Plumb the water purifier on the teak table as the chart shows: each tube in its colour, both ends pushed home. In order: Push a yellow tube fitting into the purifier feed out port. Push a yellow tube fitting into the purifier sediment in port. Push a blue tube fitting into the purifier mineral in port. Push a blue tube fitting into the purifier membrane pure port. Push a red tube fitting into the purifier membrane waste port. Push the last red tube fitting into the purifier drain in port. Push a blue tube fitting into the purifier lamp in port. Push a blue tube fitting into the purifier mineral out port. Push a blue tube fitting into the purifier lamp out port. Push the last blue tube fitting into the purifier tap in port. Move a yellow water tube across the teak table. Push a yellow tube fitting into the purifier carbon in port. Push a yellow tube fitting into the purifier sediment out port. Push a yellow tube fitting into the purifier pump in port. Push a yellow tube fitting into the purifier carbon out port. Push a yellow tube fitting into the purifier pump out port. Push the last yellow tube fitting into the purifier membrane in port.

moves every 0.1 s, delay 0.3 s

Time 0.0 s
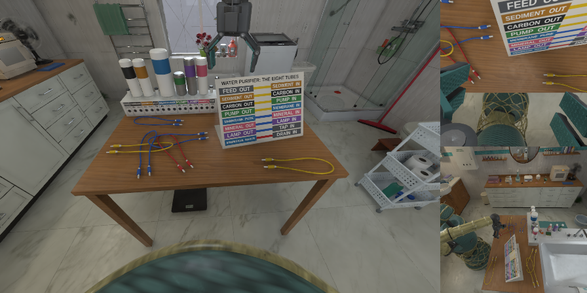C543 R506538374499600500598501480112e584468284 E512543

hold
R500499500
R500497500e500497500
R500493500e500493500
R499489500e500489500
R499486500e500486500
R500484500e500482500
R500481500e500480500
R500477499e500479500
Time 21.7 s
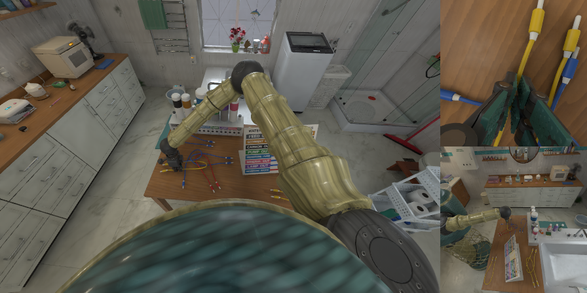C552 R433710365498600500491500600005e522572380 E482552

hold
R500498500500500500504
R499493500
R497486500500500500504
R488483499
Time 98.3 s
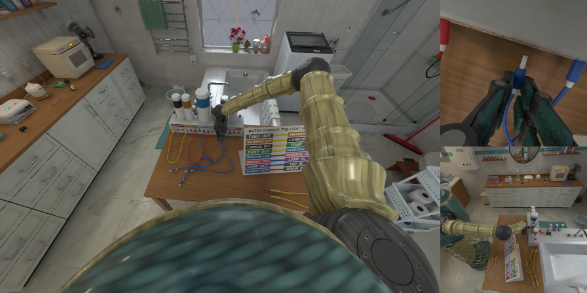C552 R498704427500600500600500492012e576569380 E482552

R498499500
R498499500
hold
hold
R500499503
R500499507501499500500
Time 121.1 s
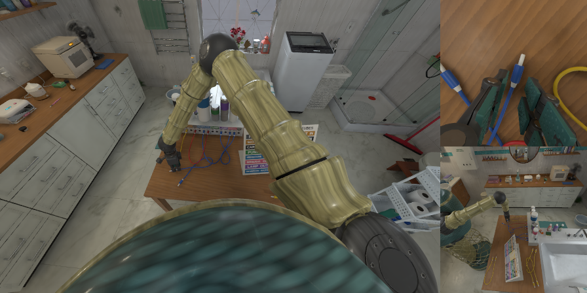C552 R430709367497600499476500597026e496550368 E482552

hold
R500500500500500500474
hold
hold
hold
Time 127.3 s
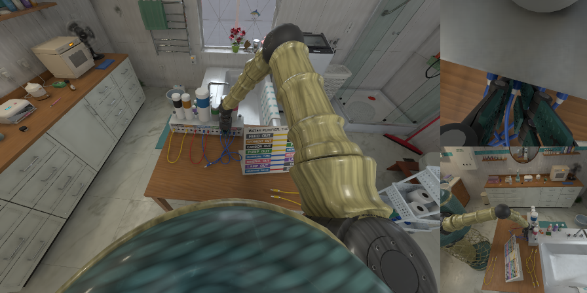C552 R506704434500600500600500493013e545546380 E482552

R500499500501500500510
R500499499501500500500
hold
hold
R499498499
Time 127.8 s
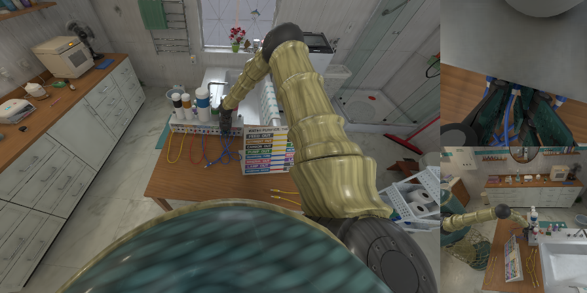C552 R506703434500600501600500492022e544546379 E482552

R499490498
R499479496500499500500
R497471491500493500500e509476494
R494470485500486500503
R491480479500478500500
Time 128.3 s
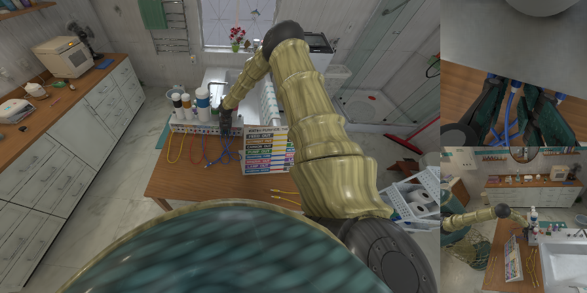C552 R506701433500600501600500493023e545541377 E482552

R488492474500470500500
R486499472499466500500
R486501471499465500503e505497499
R486501471500465500500e504497499
R487502471500466500500e503498499
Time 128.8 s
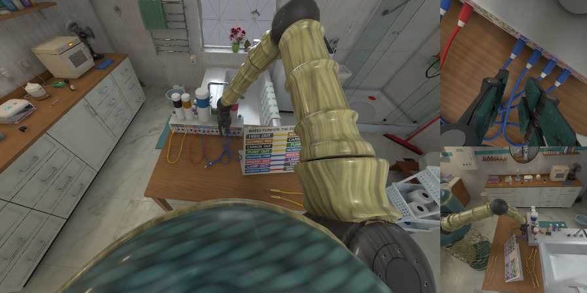C552 R502690423499600502595500532026e548532375 E482552

R486502470500465500500e502499500
R486502471500465500504e502500500
R486501471500465500500
R486502470499465500500
R486501470499465500500
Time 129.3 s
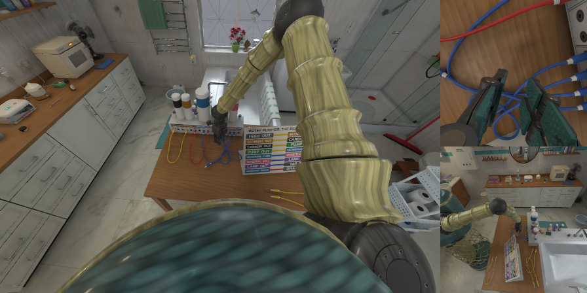C552 R494692407498600502555500584031e548531375 E482552

R486502470499465500504e499502501
R486502471500466501500e501505502
R487504472500467501500
R488510475499470500500
R490516478499474500500
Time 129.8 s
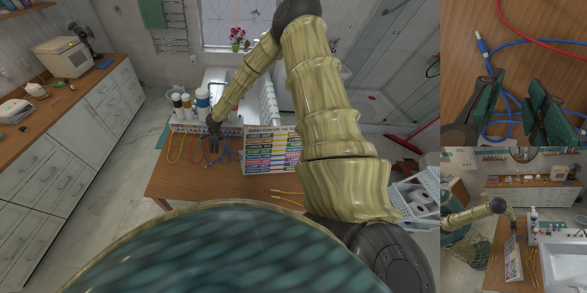C552 R487692390497600500491500600037e547531375 E482552

R493520486500484500500
R497520494500493500500e489515504
R499513498e499512504
Re502506502
R500499500500500500500
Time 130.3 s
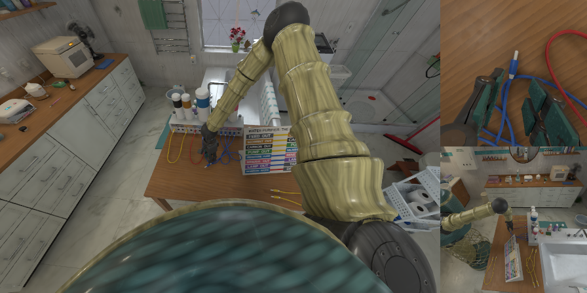C552 R482700380497600499448500585037e540537376 E482552

hold
hold
hold
R495500496500499500500
R489499491501497500500
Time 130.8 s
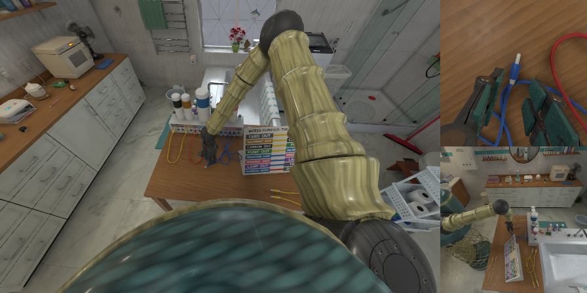C552 R482702379497600498447500585037e541539377 E482552

R483499487501497499500
R480499486501497499497
R483499488
R489499491500499500500
R494499495
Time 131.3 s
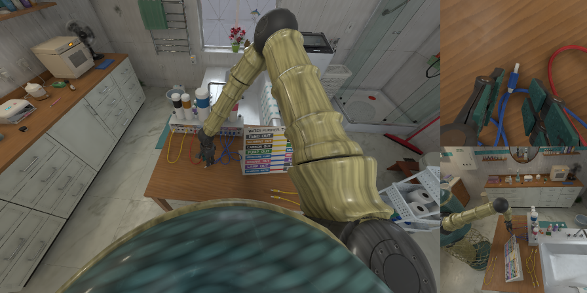C552 R477702375498600499444500583037e532538376 E482552

hold
hold
hold
R500500499
hold
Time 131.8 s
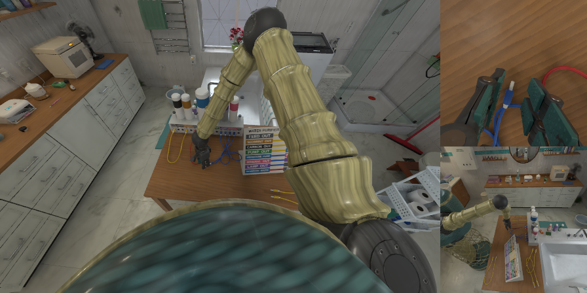C552 R473702372498600499443500582034e528537375 E482552

R500500500
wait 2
R501509501500500500490
R503519501e496516504
R502523501e494519504
R500520501e493517503
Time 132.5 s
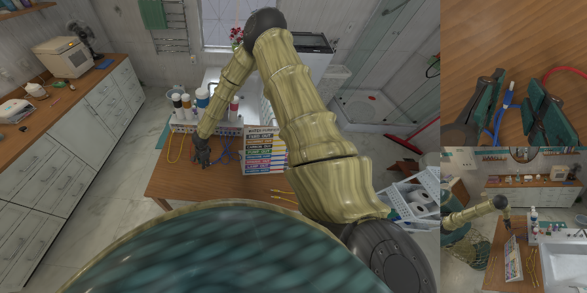C552 R473703372498600499443500582032e528538375 E482552

R500513499
R500506499
R500502500
hold
hold
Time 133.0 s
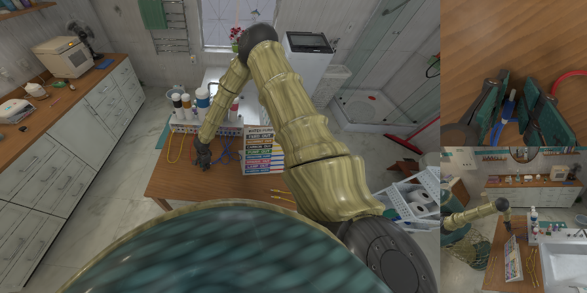C552 R473712372498600499443500582024e525546377 E482552

R500500500500500500476
hold
hold
hold
R496498497
R488495492
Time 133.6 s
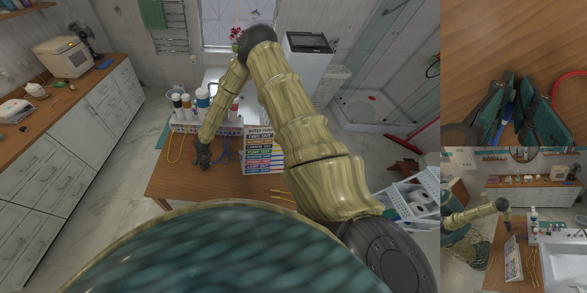C552 R473712372498600499443500582012e525546377 E482552

R482496489
R481500489
R486503491500500500513
R493502496e497503500
hold
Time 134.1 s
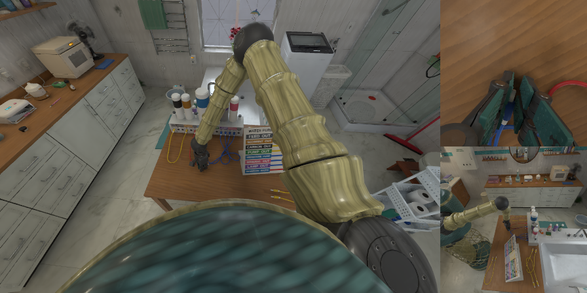C552 R468711369499600499443500582012e519545375 E482552

hold
R500495500500500500505
R501486500
R507481505500500500505
R518481514
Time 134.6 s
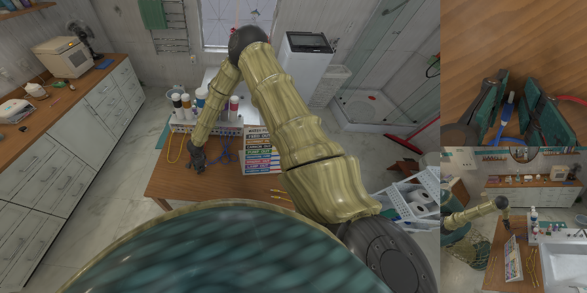C552 R465711367498600499443500582028e518545375 E482552

R522485517499500501500e537493505
R518490515e533497505
R512496509e520499503
R505498503e508500501
R500499500500500500503e501500500
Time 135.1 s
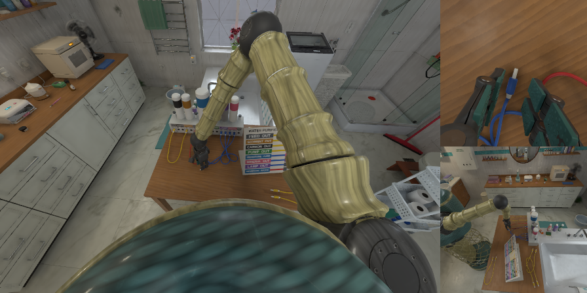C552 R472703373497600499443500582036e532539376 E482552

Re498499499
hold
hold
R500500500
hold
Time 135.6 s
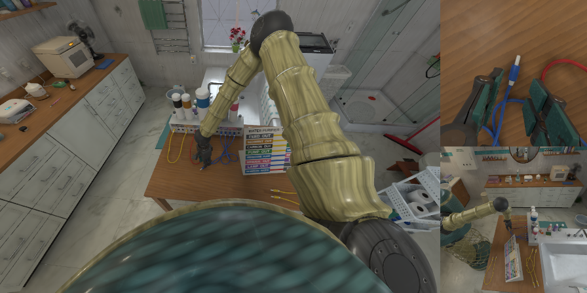C552 R474702375497600498443500582039e534539376 E482552

hold
R502510500500499500487
R503519499500497500500
R502522499
R500520500
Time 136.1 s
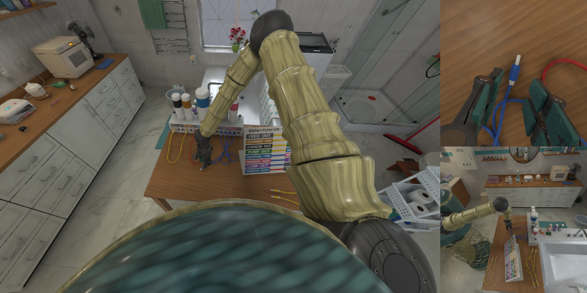C552 R474702375497600498443500582038e533540376 E482552

R500514500
R500506500
hold
hold
R500502500500500500474
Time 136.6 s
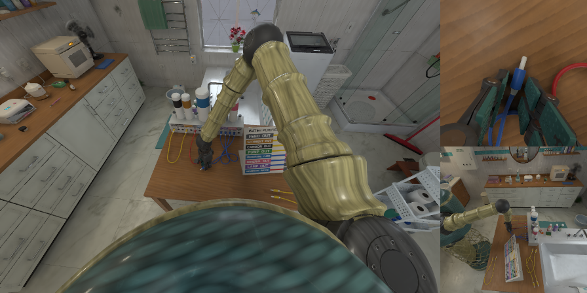C552 R475712375497600498441500581026e529546378 E482552

hold
hold
hold
hold
hold
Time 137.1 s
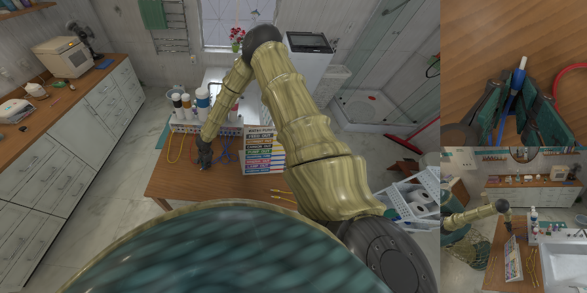C552 R475712375498600498441500581012e529546378 E482552

R500491500e508494500
R500480503
R499468512500504501500
R498463522499510500500
R498472535499520500500e527491500
R498486543499529501500e520502502
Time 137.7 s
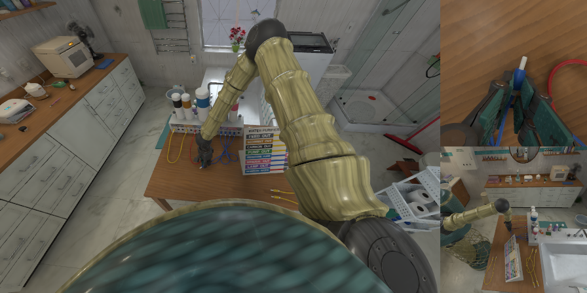C552 R475704377497600499443499582012e533541377 E482552

R500493545500534501500e512504502
R503495542501534501500
R509496537501534501500
R517497532501534501500
R525498528501533501500
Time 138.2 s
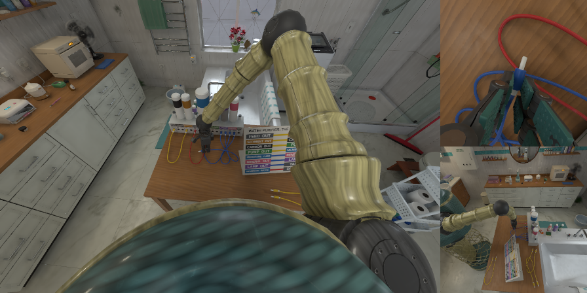C552 R475695398495600499492500600012e543539377 E482552

R531498525501533500500e509493498
R536498522501534500500
R539499517501534500500
R541499514501533500500
R542498512501533500500
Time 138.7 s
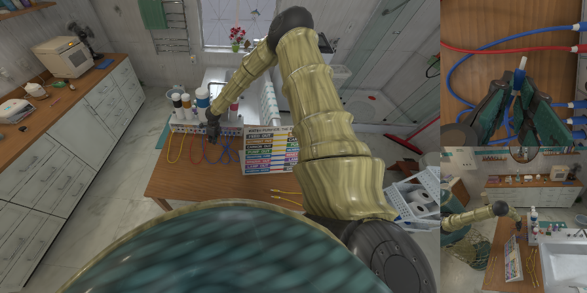C552 R489694414495600503553500585012e547536376 E482552

R544498510501533500500
R544499507501534500500
R544499503501533500500e505491497
R542502499500531500500e504493498
R536512502500526499500e500505502
